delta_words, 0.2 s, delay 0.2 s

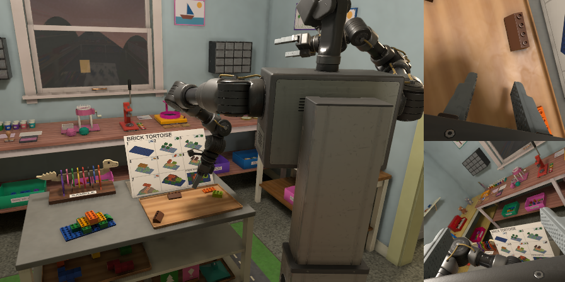R 295 43 1369, -82 16 54, 56 43 71, 110. L -61 641 1320, -41 91 2, 4 0 100, 44. Base. Camera 738, 1 31 95, 100 -2 0

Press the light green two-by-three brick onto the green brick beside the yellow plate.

R right 0 L right 91 down 15 away 42 cw 7 tipleft 4 B500500500
